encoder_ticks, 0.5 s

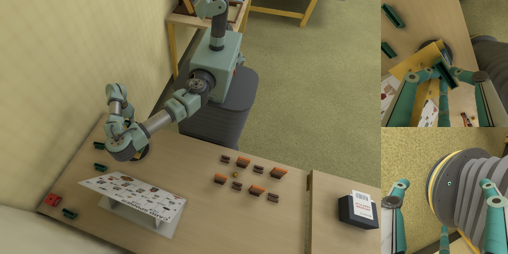R joints -20 36 -56 44 -56 33 36, -78 -313 407, -12 48 -87, 42 82 39, 142, tips 0 -82 147, 71 41 147, -71 41 147. L joints 88 66 -91 126 -128 107 -59, 382 313 933, 0 1 -100, 8 -100 -1, 20, tips 0 20 146, 13 -10 144, -13 -10 144. Torso joints 365. Base. Camera -128 759 1820, 19 -50 -85, -94 -33 -1
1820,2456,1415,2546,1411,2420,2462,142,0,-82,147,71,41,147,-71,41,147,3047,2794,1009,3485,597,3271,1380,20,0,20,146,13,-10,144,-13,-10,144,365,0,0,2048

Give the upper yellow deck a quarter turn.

1820,2456,1415,2546,1411,2420,2462,142,0,-82,147,71,41,147,-71,41,147,3025,2780,1040,3436,591,3291,1561,5,0,13,143,11,-6,143,-11,-5,143,365,0,0,2048
